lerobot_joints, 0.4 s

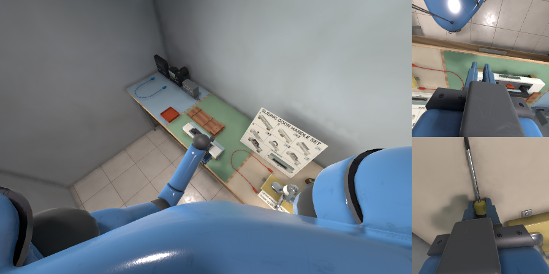R joints 86 24 51 0 -75 61, 113 -695 781, 0 0 -100, -54 84 0, 26. L joints -37 6 105 -1 -110 165, 390 -18 937, 1 0 -100, 79 61 1, 16. Torso joints 774. Base. Camera 98 -7 1684, 51 -5 -86, -10 -100 0
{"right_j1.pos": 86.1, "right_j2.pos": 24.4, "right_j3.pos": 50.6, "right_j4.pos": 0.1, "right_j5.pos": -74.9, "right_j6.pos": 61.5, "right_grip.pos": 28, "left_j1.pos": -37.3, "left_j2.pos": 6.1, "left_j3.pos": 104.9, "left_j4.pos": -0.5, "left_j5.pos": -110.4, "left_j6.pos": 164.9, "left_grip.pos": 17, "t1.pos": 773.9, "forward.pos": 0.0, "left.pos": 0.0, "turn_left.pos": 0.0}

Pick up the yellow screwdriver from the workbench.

{"right_j1.pos": 84.8, "right_j2.pos": 19.6, "right_j3.pos": 73.7, "right_j4.pos": -0.3, "right_j5.pos": -93.8, "right_j6.pos": 61.3, "right_grip.pos": 18, "left_j1.pos": -40.4, "left_j2.pos": 2.5, "left_j3.pos": 108.5, "left_j4.pos": -6.2, "left_j5.pos": -98.0, "left_j6.pos": 133.7, "left_grip.pos": 50, "t1.pos": 773.9, "forward.pos": 0.0, "left.pos": 0.1, "turn_left.pos": 0.0}
